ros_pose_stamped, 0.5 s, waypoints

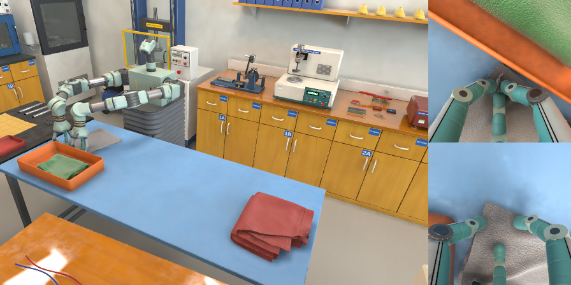R 626 -196 23, 0 1 -100, -96 27 0, 45, tips 0 -31 147, 26 15 147, -27 15 146. L 650 -45 24, 20 4 -98, 88 -45 16, 5, tips 0 9 147, 9 -6 148, -10 -6 148. Base. Camera 1616 1232 940, -79 -36 -50, -45 89 5
right_pose: {position: {x: 0.6265, y: -0.1957, z: 0.0227}, orientation: {x: -0.605, y: 0.796, z: 0.004, w: 0.001}}
right_gripper: {position: 0.0452}
right_thumb: {thumb_x: 0.0000, thumb_y: -0.0305, thumb_z: 0.1466}
right_index: {index_x: 0.0264, index_y: 0.0153, index_z: 0.1468}
right_middle: {middle_x: -0.0267, middle_y: 0.0155, middle_z: 0.1465}
left_pose: {position: {x: 0.6498, y: -0.0453, z: 0.0242}, orientation: {x: 0.846, y: 0.523, z: 0.097, w: 0.035}}
left_gripper: {position: 0.0046}
left_thumb: {thumb_x: 0.0000, thumb_y: 0.0086, thumb_z: 0.1474}
left_index: {index_x: 0.0090, index_y: -0.0060, index_z: 0.1476}
left_middle: {middle_x: -0.0095, middle_y: -0.0062, middle_z: 0.1478}
base: {forward: 0.0000, left: 0.0000, turn_left: 0.000}

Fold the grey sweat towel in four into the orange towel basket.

right_pose: {position: {x: 0.6268, y: -0.1955, z: 0.0182}, orientation: {x: -0.605, y: 0.796, z: 0.004, w: 0.001}}
right_gripper: {position: 0.0448}
right_thumb: {thumb_x: 0.0000, thumb_y: -0.0308, thumb_z: 0.1467}
right_index: {index_x: 0.0266, index_y: 0.0149, index_z: 0.1468}
right_middle: {middle_x: -0.0256, middle_y: 0.0145, middle_z: 0.1465}
left_pose: {position: {x: 0.6494, y: -0.0449, z: 0.0217}, orientation: {x: 0.846, y: 0.523, z: 0.098, w: 0.035}}
left_gripper: {position: 0.0491}
left_thumb: {thumb_x: 0.0000, thumb_y: -0.0257, thumb_z: 0.1217}
left_index: {index_x: -0.0308, index_y: 0.0176, index_z: 0.1076}
left_middle: {middle_x: 0.0317, middle_y: 0.0185, middle_z: 0.1063}
base: {forward: 0.0000, left: -0.0001, turn_left: 0.000}
